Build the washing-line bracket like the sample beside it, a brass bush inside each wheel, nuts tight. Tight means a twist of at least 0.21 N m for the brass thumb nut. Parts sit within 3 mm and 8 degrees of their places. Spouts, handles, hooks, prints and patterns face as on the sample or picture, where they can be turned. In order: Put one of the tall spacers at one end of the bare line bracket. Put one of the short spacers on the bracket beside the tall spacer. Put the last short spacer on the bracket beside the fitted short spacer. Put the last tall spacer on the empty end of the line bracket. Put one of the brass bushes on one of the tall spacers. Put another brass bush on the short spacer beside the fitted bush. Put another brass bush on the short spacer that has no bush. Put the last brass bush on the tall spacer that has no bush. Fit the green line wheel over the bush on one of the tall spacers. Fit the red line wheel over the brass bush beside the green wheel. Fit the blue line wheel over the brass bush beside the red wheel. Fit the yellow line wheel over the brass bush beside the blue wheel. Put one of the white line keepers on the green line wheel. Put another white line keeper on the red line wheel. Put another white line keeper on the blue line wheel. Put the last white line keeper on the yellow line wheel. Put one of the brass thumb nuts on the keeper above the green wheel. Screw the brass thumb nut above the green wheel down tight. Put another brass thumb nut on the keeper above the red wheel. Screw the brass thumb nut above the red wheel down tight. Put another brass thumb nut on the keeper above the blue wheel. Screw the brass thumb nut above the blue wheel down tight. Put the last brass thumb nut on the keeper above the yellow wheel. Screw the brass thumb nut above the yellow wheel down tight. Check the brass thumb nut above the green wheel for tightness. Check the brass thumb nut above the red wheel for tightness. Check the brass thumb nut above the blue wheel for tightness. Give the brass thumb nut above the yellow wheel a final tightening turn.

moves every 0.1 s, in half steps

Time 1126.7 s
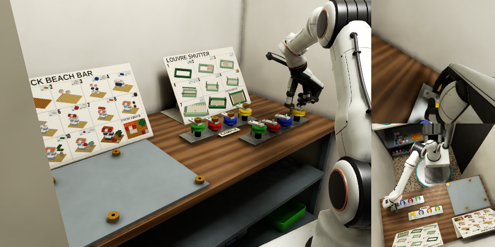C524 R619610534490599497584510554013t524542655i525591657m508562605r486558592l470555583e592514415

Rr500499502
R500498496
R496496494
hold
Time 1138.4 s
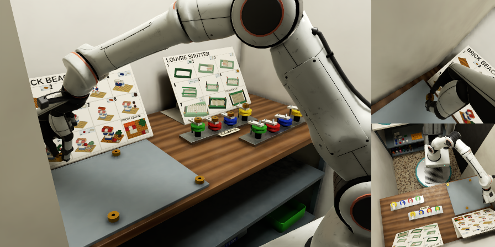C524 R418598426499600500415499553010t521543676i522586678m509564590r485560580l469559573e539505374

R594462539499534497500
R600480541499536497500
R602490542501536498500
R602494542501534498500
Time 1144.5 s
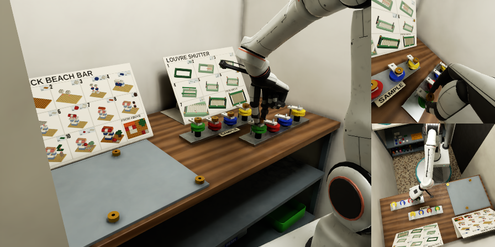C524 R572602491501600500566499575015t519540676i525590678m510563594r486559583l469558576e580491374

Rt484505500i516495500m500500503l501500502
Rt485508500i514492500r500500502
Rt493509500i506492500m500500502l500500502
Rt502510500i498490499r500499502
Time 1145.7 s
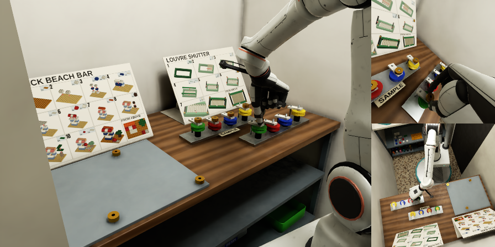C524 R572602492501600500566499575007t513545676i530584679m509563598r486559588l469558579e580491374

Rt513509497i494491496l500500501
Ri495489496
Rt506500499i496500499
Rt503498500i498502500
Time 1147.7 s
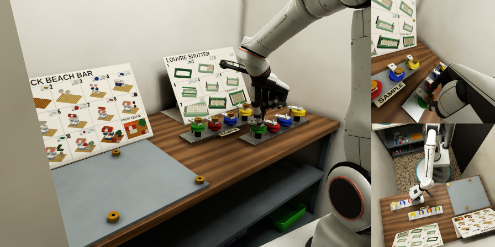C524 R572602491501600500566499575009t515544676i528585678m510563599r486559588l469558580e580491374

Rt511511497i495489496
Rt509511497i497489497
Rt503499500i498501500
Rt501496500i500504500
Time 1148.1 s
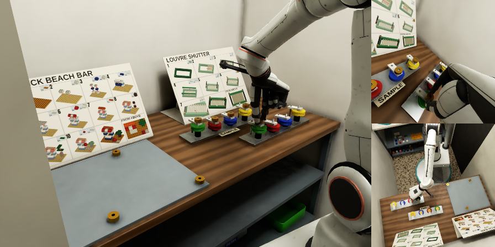C524 R572602491501600500566499575011t522543676i522587678m510563599r486559588l469558580e580491374

Rt499495500
Rt494497500i505502500
Rt487502500i512498500
Rt484507500i516494500
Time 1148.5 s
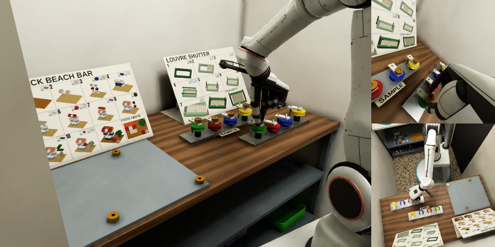C524 R572602491501600500566499575014t512540677i532588678m510563599r486559588l469558580e580491374

Rt486509500i513492500
Rt495509499i505492499
Rt503510499i497490498
Rt509511499i494488497
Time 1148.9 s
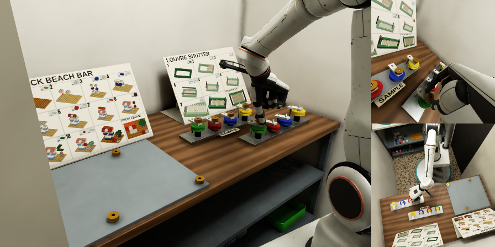C524 R572602491501600500566499575000t505551676i539579678m510563599r486559588l469558580e580491374

Rt510507500i495492498
R501500498i495493498
Rt510505499i495493497
Rt511505498i494493497
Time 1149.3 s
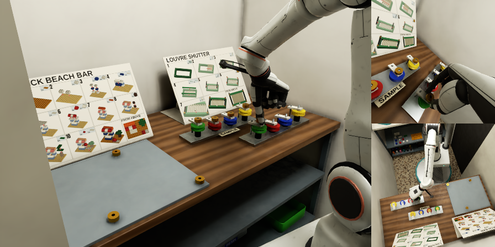C524 R572602492501600500566499575001t508549677i536580679m510563599r486559588l469558580e580491374

Rt512506497i493493496
Rt512507497i492493496
Rt513508497i493492496
Rt512510498i494491497
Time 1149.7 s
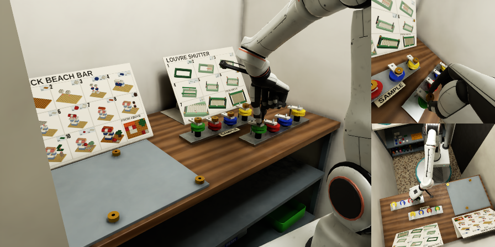C524 R572602491501600500566499575009t516544676i527585678m510563599r486559588l469558580e580491374

Rt510511497i496490497
Rt505500500i497500500
Rt503497500i499503500
Rt501496500i499504500
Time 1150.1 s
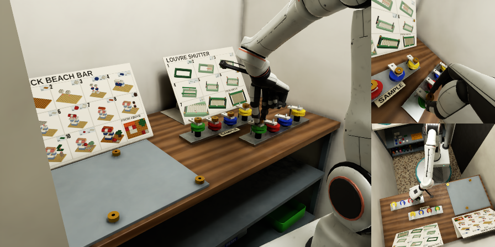C524 R572602491501600500566499575013t522541677i522588679m510563599r486559588l469558580e580491374

Rt497497500i503503500
Rt490500500i509500500
Rt484505500i515495500
Rt484508500i515492500
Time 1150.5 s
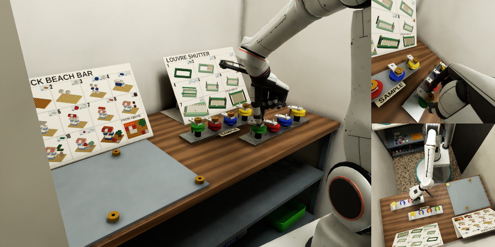C524 R572602491501600500566499575012t509542677i535587679m510563599r486559588l469558580e580491374

Rt491509499i508492499
Rt501510499i500491498
Rt508511499i495489497
Rt509510499i494489497
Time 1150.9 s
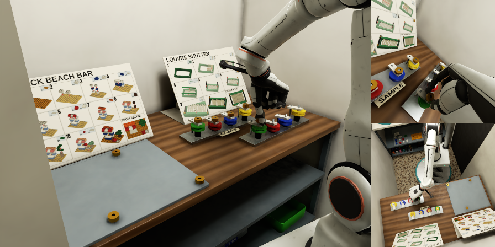C524 R572602491501600500566499575000t505551676i539579678m510563599r486559588l469558580e580491374

Rt509506500i495492498
Rt510506499i495493497
Rt511505499i494493497
Rt512506498i493493497
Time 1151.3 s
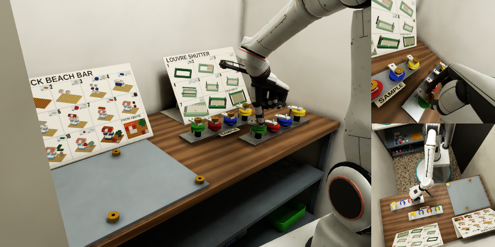C524 R572602492501600500566499575003t508548676i535582679m510563599r486559588l469558580e580491374

Rt513506498i493492497
Rt514508497i493492496
Rt513509497i493491496
Rt512511497i495489496
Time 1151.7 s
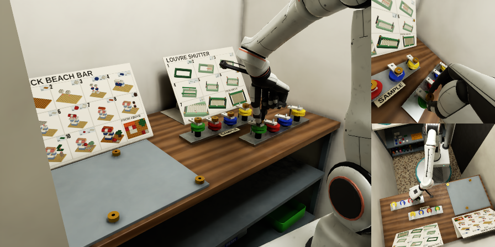C524 R572602491501600500566499575010t518544676i525586679m510563599r486559588l469558580e580491374

Rt509512497
Rt502498500i498501500
Rt500495500i499504500
Rt499496500i501504500
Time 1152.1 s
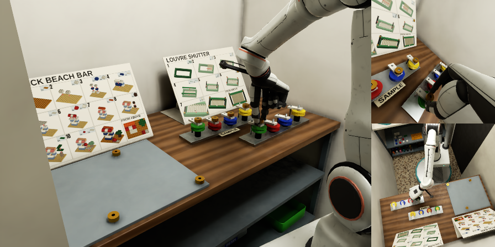C524 R572602491501600500566499575014t522540677i522589679m510563599r486559588l469558580e580491374

Rt493498499i507501499
Rt486503500i513497500
Rt483507500i515493500
Rt488509500i511492500
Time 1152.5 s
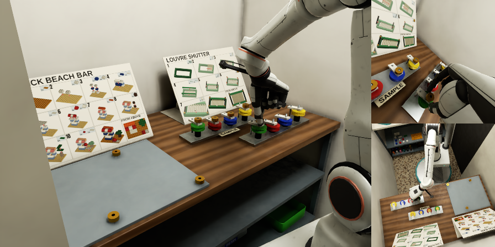C524 R572602491501600500566499575009t505544677i538585679m510563599r486559588l469558580e580491374

Rt497510499i503491499
Rt505511499i497490498
Rt509511499i494489497
Rt510506500i495492498
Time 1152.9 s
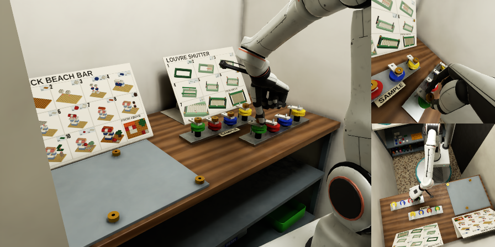C524 R572602491501600500566499575000t506551676i538579678m510563599r486559588l469558580e580491374

hold
Rt510505499i495493497
Rt511506498i494493496
Rt512506497i493493496
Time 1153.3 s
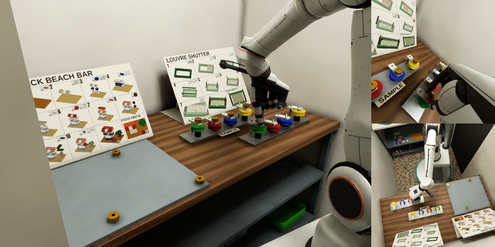C524 R572602491501600500566499575004t510548676i534582678m510563599r486559588l469558580e580491374

Rt512507497i492492496
Rt512508497i492491496
Rt511510497
Rt510511497i497489497
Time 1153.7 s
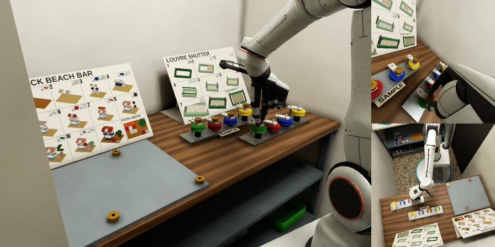C524 R572602491501600500566499575009t519544676i524585678m510563599r486559588l469558580e580491374

Rt504499500i497501500
Rt502496500i498504500
Rt501496500i500504500
R501500498t496497500i505503500
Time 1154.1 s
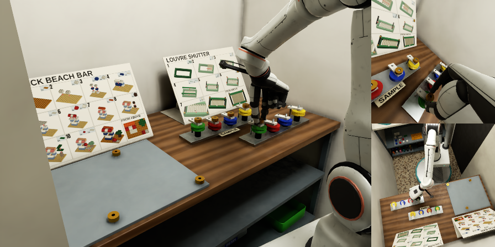C524 R572602491501600500566499575015t522540676i522589678m510563599r486559588l469558580e580491374

Rt489501500i511499500
Rt483506500i515494500
Rt485509500i514492500
Rt493509499i506492499
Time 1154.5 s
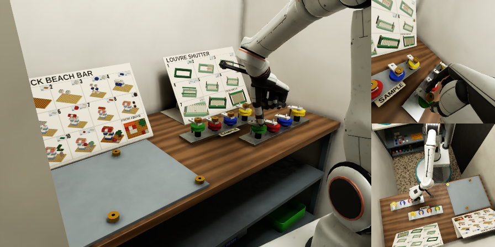C524 R572602491501600500566499575006t503546677i540583679m509563599r486559588l469558580e580491374

Rt503510499i499491498
Rt508511499i494489497
Rt510507500
Ri495492498
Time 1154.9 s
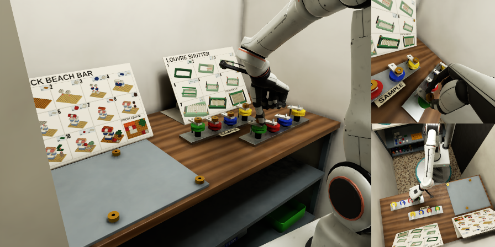C524 R572602491501600500566499575000t506551676i538579678m509563599r486559588l469558580e580491374

Rt510505499i495493497
Rt511505499i494493497
Rt512506498i493493496
Rt513507497i493492496
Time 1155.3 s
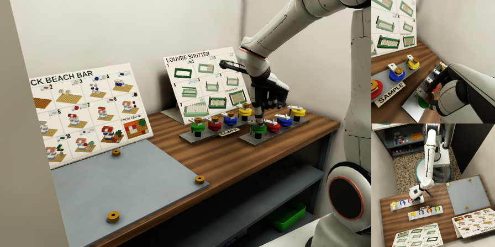C524 R572602491501600500566499575005t510547676i532583679m509563599r486559588l469558580e580491374

Rt513508497i493491496
Rt513509497i494490496
Rt512511497i495489496
Rt506500500i496500500
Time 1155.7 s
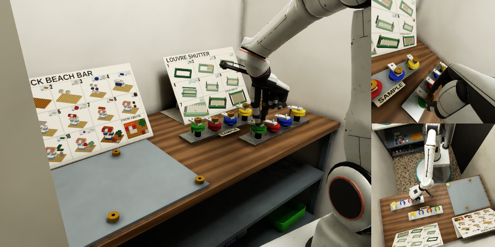C524 R572602491501600500566499575010t521543676i523586678m510563599r486559588l469558580e580491374

Rt503498500i498502500
Rt501496500i499504500
Rt499497499i502502499
Rt491499500i508500500
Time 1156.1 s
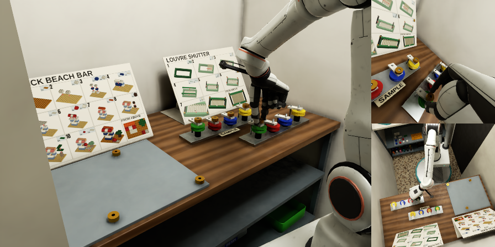C524 R572602491501600500566499575016t521539676i524590678m510563599r486559588l469558580e580491374

Rt485504500i514496500
Rt483508500i515493500
Rt490509500i510492500
Rt499509499i502491499
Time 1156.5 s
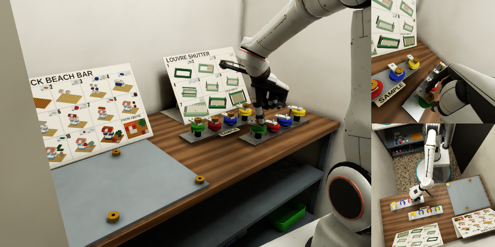C524 R572602491501600500566499575004t503547676i540582678m510563599r486559588l469558580e580491374

Rt507511499i496489498
Rt509511499i494488497
Rt509506500i494492498
Rt510506499i495493497
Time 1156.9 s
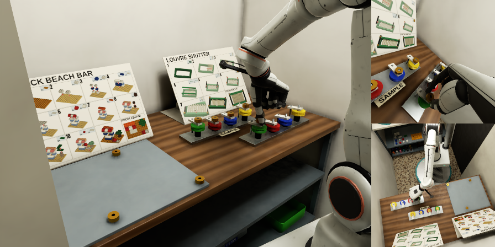C524 R572602491501600500566499575000t507550677i537580679m510563599r486559588l469558580e580491374

Rt510506498i494493496
Rt511506498i494493496
Rt512507498i493492496
Rt512507497i493491496
